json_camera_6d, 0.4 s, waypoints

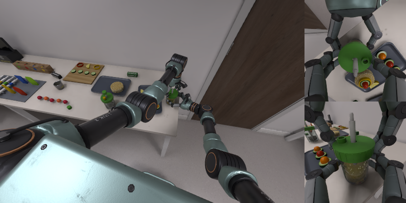R 137 -28 808, -71 -38 59, 68 -58 44, 61, tips 0 -40 145, 12 37 146, -12 38 146. L 132 -57 776, 0 60 80, -76 52 -40, 68, tips 0 43 145, 12 -42 146, -12 -41 146. Base. Head 20 53. Camera 684, 0 -60 -80
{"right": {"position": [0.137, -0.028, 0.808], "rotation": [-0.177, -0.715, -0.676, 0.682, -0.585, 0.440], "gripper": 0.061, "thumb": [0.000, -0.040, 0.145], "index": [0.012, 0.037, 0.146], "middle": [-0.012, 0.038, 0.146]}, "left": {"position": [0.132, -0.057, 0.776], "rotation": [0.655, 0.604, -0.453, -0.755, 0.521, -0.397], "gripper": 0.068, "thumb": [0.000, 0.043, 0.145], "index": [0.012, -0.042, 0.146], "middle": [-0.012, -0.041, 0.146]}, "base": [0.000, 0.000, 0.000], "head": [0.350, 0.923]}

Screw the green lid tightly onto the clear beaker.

{"right": {"position": [0.137, -0.028, 0.808], "rotation": [-0.177, -0.714, -0.677, 0.680, -0.587, 0.440], "gripper": 0.046, "thumb": [0.000, -0.005, 0.135], "index": [0.012, 0.009, 0.139], "middle": [-0.012, 0.009, 0.139]}, "left": {"position": [0.131, -0.055, 0.778], "rotation": [0.056, 0.798, -0.600, -0.998, 0.042, -0.037], "gripper": 0.053, "thumb": [0.000, 0.008, 0.135], "index": [0.012, -0.012, 0.140], "middle": [-0.012, -0.013, 0.140]}, "base": [0.000, 0.000, 0.000], "head": [0.351, 0.923]}
